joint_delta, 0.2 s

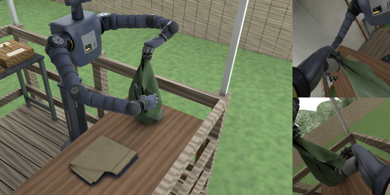R joints 60 28 -46 49 122 -83 -11, 603 -127 348, -59 69 -42, 76 65 0, 42, tips 15 18 124, 21 75 125, 4 76 125, -12 76 122, -28 77 109. L joints 93 27 -78 70 141 -86 -71, 515 30 494, -15 -27 -95, 46 83 -31, 0, tips 17 -56 118, 24 -60 126, 4 -55 124, -13 -51 121, -28 -53 110. Torso joints 835. Base. Camera 1187 -1194 1224, -39 71 -59, 87 49 2

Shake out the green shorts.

R487498501508501497491495t500505500i500497500m500498500r500499500l500499500 L501500500500501499500500t504477483i495526488m502510495r500500500l500500500 B500500500
